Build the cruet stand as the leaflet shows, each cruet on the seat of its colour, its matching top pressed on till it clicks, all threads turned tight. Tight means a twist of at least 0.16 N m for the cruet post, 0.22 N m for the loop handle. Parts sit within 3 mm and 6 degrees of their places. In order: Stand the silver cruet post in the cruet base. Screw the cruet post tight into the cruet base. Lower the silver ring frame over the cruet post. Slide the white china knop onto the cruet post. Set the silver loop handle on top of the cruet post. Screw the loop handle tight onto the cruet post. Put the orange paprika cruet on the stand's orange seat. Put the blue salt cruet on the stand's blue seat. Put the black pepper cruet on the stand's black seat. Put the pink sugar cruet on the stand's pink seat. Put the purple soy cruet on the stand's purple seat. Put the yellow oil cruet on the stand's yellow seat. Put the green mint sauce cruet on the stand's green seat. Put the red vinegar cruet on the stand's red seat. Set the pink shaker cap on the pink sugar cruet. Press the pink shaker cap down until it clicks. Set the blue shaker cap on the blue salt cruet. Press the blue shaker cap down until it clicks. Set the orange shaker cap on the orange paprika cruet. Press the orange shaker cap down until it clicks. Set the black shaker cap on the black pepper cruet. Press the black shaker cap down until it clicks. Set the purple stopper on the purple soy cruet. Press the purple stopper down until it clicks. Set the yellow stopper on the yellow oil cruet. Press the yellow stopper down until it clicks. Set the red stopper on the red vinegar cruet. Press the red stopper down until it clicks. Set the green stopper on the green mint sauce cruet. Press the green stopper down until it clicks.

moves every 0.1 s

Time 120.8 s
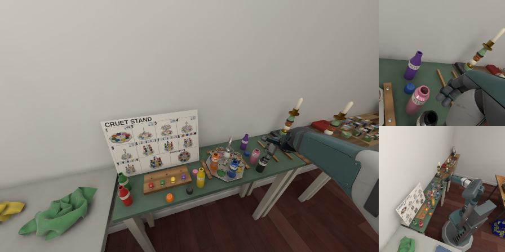C534 R593618356486599510556500583043t515518624i523576625m506576625e556543245

R500513500
R500519500
R500521500
R500518500
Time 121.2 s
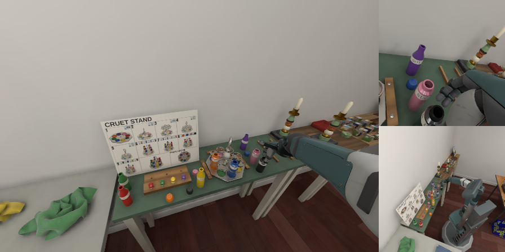C534 R593625356486599510556500583043t515518624i523576625m506576625e557544247

R501514500
R501508499
R500503499
hold
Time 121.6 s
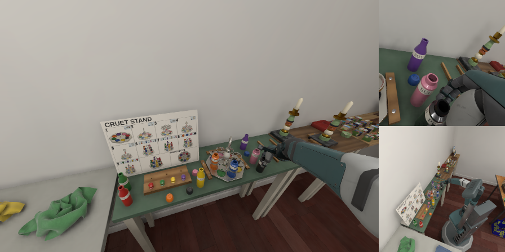C534 R593629355486599510556500583043t515518624i523576625m506576625e557544249

hold
Rt500505500i500495500m500495500
hold
Ri500495500m500495500
Rt500504500i500495500m500495500
